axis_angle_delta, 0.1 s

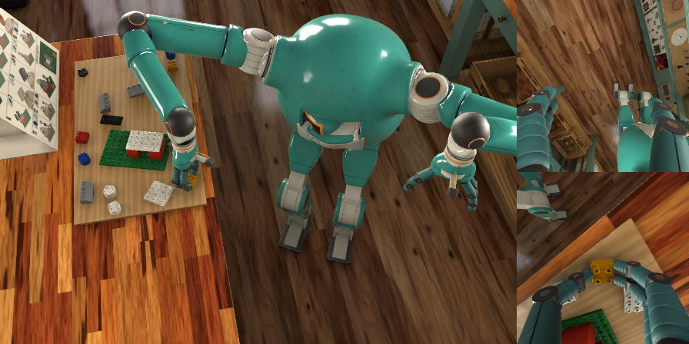R 372 -341 834, 4 0 -100, 99 -13 4, 25, tips 0 -21 145, 12 21 146, -12 21 146. L 371 296 1032, 1 0 -100, 0 -100 0, 126, tips 0 75 145, 12 -74 147, -12 -74 147. Base. Camera 1152 112 2158, -53 -17 -83, -29 96 -1

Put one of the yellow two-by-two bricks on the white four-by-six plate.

right position: 0.0 0.0 0.4; gripper: 1.1; thumb: 0.0 2.5 -1.2; index: 0.0 -2.1 -0.8; middle: 0.0 -2.1 -0.8
left position: 0.0 0.0 0.0
base: 0.0 0.0 0.0
